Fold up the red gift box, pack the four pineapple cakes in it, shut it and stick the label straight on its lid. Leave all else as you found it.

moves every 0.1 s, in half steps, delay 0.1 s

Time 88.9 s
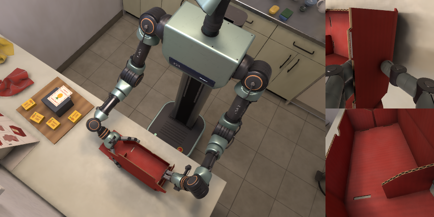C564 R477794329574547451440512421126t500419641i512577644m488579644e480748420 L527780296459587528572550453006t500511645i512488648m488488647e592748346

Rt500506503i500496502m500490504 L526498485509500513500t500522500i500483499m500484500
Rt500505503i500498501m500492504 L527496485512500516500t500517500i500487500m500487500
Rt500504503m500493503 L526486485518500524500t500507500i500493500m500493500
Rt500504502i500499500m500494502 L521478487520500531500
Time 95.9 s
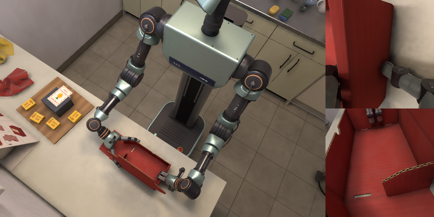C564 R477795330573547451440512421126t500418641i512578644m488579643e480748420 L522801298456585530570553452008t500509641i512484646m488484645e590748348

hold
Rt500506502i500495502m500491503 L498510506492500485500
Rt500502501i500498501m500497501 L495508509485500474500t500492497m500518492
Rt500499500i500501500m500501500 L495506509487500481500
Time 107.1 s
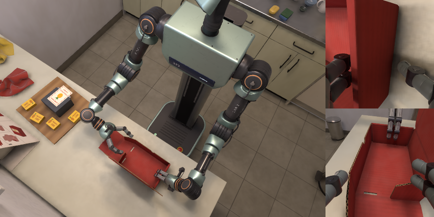C564 R471782341578540452452491413085t500448645i512550646m488550647e474748431 L521798299453582532568557454050t500539647i512472647m488471646e591748347

L504410499506498508500t500488499
R499500504502502501500 L503432509516486501500t500481499
L507466519529472494500t500481498
L508488528537462488500
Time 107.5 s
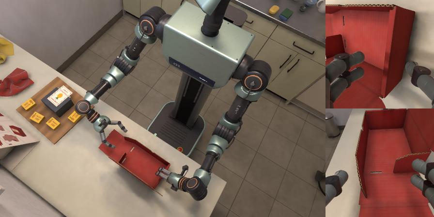C564 R464782346573547451444500417085t500448645i512550646m488550647e471747437 L522782299449579535568562460051t500540647i512472647m488471646e594748346

L508496530540458485500
L507500531540456485500
L507502531540456485500
L507502531540456485500
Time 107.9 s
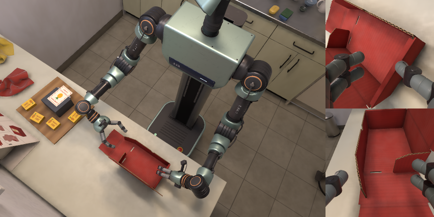C564 R464782346573547451444500417085t500448645i512550646m488550647e471747437 L523780305445573540580560499041t500530645i512472647m488471646e597749348

L507500531540456485500
L509502532542456486500
L507502531540458485500
L507502531540456485500
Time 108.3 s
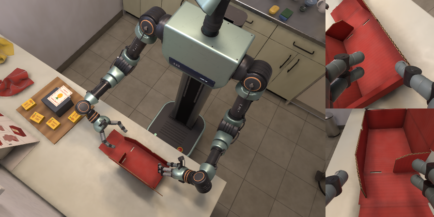C564 R464782346573547451444500417085t500448645i512550646m488550647e471747437 L524781311440568542579546540041t500529645i512472647m488471646e602751353

L507500531540456485500
L509500532540458485500
L507500531540458487500
L506500523528470490500
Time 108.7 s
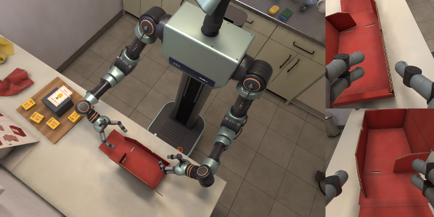C564 R464782346573547451444500417085t500448645i512550646m488550647e471747437 L525781317434563541565521573041t500529645i512472647m488471646e607753360

hold
L501498502
hold
hold
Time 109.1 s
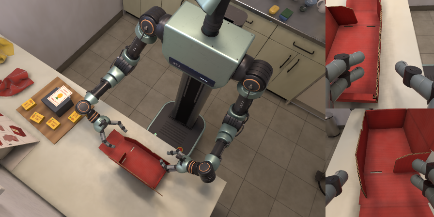C564 R464782346573547451444500417085t500448645i512550646m488550647e471747437 L526781320432561540556508583041t500529645i512472647m488471646e609753363

hold
R503498503
R503498505 L504498501
hold
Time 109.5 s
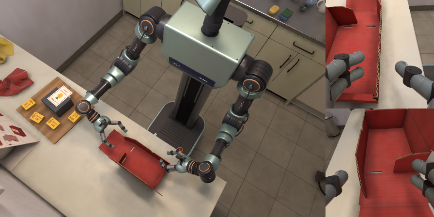C564 R464782346573547451444500417085t500448645i512550646m488550647e471747437 L526781320432561540556508583041t500529645i512472647m488471646e609753363

hold
hold
L486514506502502499500t500495500i500505500m500505500
L471528512506504495500
L468536515i500505500
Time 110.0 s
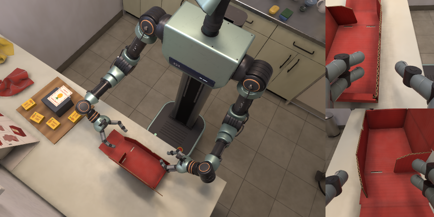C564 R464782347573547451444500417085t500448645i512550646m488550647e471747438 L525782321432561541556508582039t500529645i512473647m488472646e608753363

L474538515502500499500t500496500i500505500m500505500
L481538515t500496500i500505500m500505500
L483536514t500496500i500505500
L491522508t500496500i500505500m500505500
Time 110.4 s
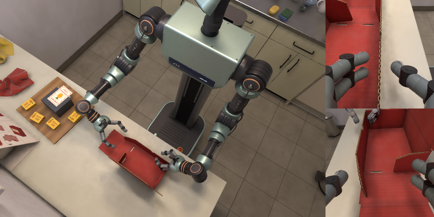C564 R464782347573547451444500417085t500448645i512550646m488550647e471747438 L519790324433561543557504582027t500523645i512479647m488478646e601754365

Lt500496500i500505500m500505500
Lt500496500i500505500
Lt500496500i500505500m500505500
Lt500496500i500505500m500505500
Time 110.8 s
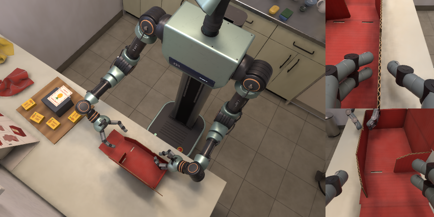C564 R464782347573547451444500417085t500448645i512550646m488550647e471747438 L517793324433561543557505582017t500518645i512484647m488483646e600754366

R501498502502502501500t500505500i500495500m500496500 Lt500496500i500505500m500505500
R504496507508512507500t500506500m500495500 L501502502t500496500i500505500m500505500
R507494512515522513500i500495500 L501506502t500496500i500505500m500505500
R510492516516528515500i500495500m500495500 L503508503t500496500i500505500m500505500
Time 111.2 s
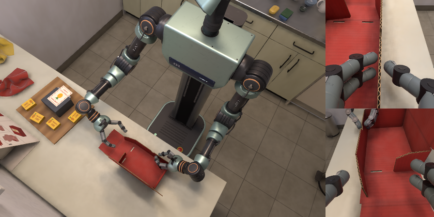C564 R464782347571549449442501419079t500451645i512547646m488548647e471747440 L517793324433561543557505582007t500514645i512490647m488489647e600754366

R510492516516530515500i500495500m500495500 L503508503t500496500i500501500m500505500
R510494516516530515500t500501500 L503508503t500496500m500505500
R510494514518530516500t500503500m500497500 L501508502t500496498i500505498m500503498
R510494514519530514500t500504500 L502506501t500488494i500513495m500510495
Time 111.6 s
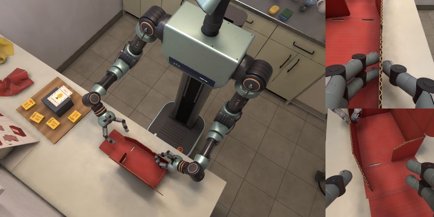C564 R465781350553563443426503433071t500454645i512542646m488543647e476748451 L518795325433561543557505582001t500510646i512492647m488493647e600754366

R510494514519530514500t500503500i500497500m500498500 Lt500481489i500519491m500516491
R510494514518530516500t500507500i500494500m500494500 Lt500479488i500519490m500518491
R509494511516526515500t500501500i500499500m500499500 Li500519490
R506496506510518509500i500501500m500501500 Lt500479488
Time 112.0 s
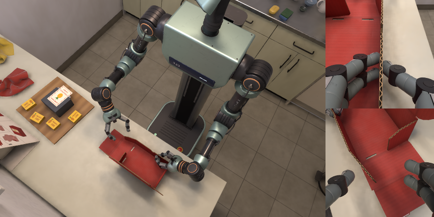C564 R466781353534575443413502451065t500458645i512540646m488540647e483750456 L517795325433561543557505582000t500509644i512494646m488494646e600754366

Ri500503500
hold
hold
hold
